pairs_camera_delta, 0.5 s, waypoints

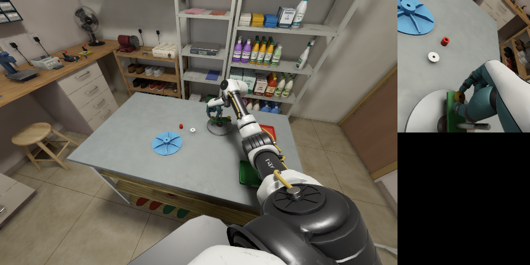R 83 -93 829, -1 69 73, -91 -31 28, 11, tips 16 28 125, 16 64 126, 6 45 63, -10 42 56, -22 41 51. Base. Head -33 45. Camera 1460, 1 -69 -73

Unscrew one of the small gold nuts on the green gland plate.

position x=+0 y=+1 z=-1 rotation rx=+5.2 ry=+36.4 rz=+28.6 grip=+5 thumb thumb_x=-1 thumb_y=-3 thumb_z=+0 index index_x=+0 index_y=+5 index_z=-1 middle middle_x=+0 middle_y=-2 middle_z=+8 ring ring_x=+0 ring_y=-1 ring_z=+6 little little_x=+1 little_y=-2 little_z=+7 | base forward=+0 left=+0 turn_left=+0.0
